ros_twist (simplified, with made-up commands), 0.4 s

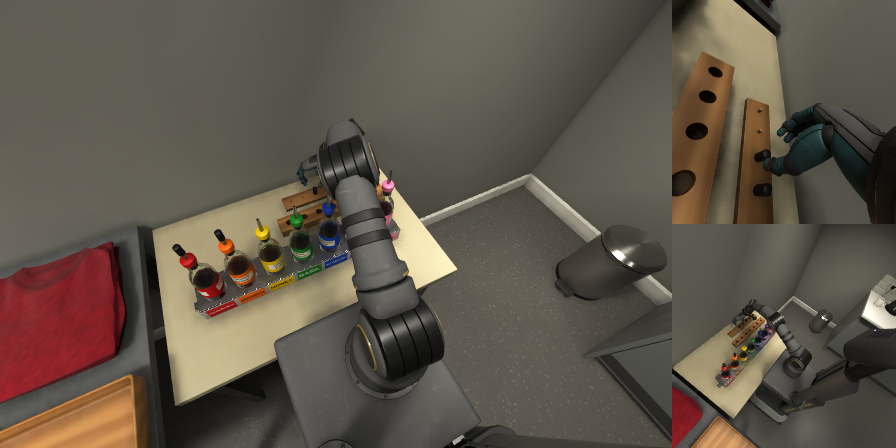R 590 -67 63, 0 1 -100, 57 82 0, 35, tips 12 15 105, 18 63 106, 3 63 105. Base. Camera 5 128 733, 51 -24 -83, -43 -90 0

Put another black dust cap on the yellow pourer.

twist: {linear: {x: -0.010, y: -0.007, z: 0.002}, angular: {x: 0.00, y: 0.00, z: 0.00}}
gripper: {position: 0.036}
thumb: {thumb_x: 0.000, thumb_y: 0.000, thumb_z: 0.000}
index: {index_x: 0.000, index_y: 0.000, index_z: 0.000}
middle: {middle_x: 0.000, middle_y: 0.000, middle_z: 0.000}
cmd_vel: {linear: {x: 0.000, y: 0.000}, angular: {z: 0.000}}
